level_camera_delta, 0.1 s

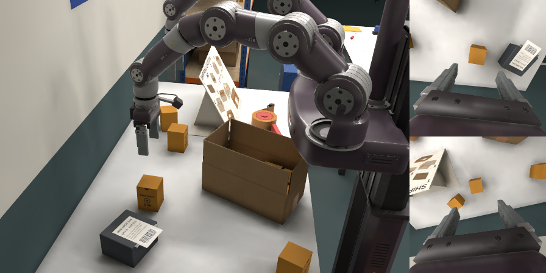R -89 544 1373, 0 100 1, -22 1 -98, 88. L -148 633 1033, 1 100 0, -21 0 -98, 88. Base. Camera 1630, 1 51 86, 100 -3 0

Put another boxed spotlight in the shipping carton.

R501510500 L501511500 B500500500
